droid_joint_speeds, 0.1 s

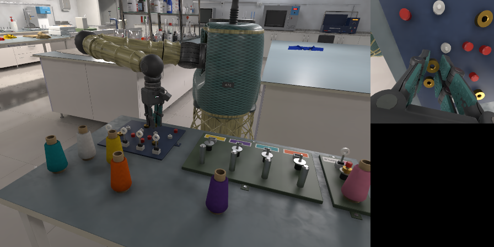R joints 114 71 67 134 95 85 13, 522 -305 48, 0 0 -100, 74 -67 0, 20. Torso joints 526. Camera 1363 -63 455, -90 -12 -43, -14 99 3

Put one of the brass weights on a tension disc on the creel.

[0.04, -0.47, 0.08, -0.17, 0.20, -0.08, 0.25, 0.91, 0.000]
